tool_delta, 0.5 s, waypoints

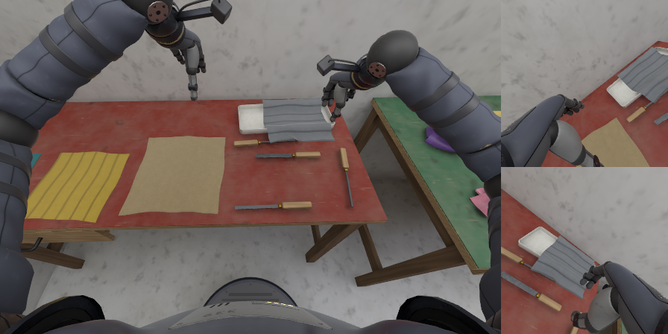R 225 365 460, 0 100 -1, -1 1 100, 49, tips 15 15 124, 24 78 125, 6 79 125, -10 40 65, -21 39 59. L -130 279 461, 0 100 0, 0 0 -100, 96, tips 15 12 123, 21 -106 124, 4 -106 125, -13 -107 122, -28 -104 102. Base. Head 0 54. Camera 1406, 0 81 58, 100 0 0

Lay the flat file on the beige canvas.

R527527678499500498502t500500500i500501500m500500500r500501500l500500501 L500500500 B500500500 E499500
